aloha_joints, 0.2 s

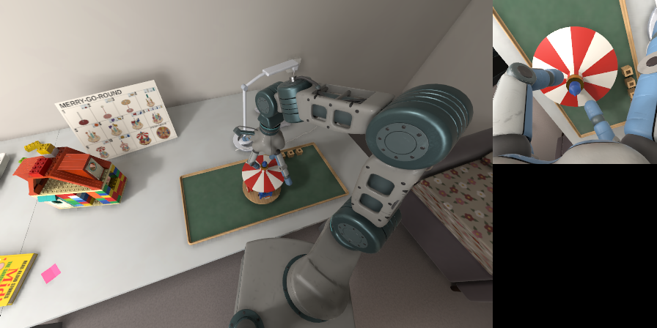R joints 32 -80 6 112 0 62 93, 423 163 966, 0 0 -100, 71 -71 0, 50, tips 0 -34 157, 120 0 141, 0 34 157, -121 0 141. Torso joints 562. Base. Head 8 55. Camera 11 173 1524, 57 8 -82, 14 -99 0
[0.561, -1.405, 0.111, 1.950, -0.005, 1.077, 1.632, 0.31, 0.000, -0.034, 0.157, 0.120, 0.000, 0.141, 0.000, 0.034, 0.157, -0.121, 0.000, 0.141, 0.562, 0.000, 0.000, 0.000, 0.140, 0.960]

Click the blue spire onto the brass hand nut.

[0.547, -1.390, 0.076, 1.912, -0.006, 1.149, 1.631, 0.31, 0.000, -0.035, 0.157, 0.123, 0.000, 0.139, 0.000, 0.035, 0.158, -0.124, 0.000, 0.138, 0.562, 0.000, 0.000, 0.000, 0.140, 0.960]
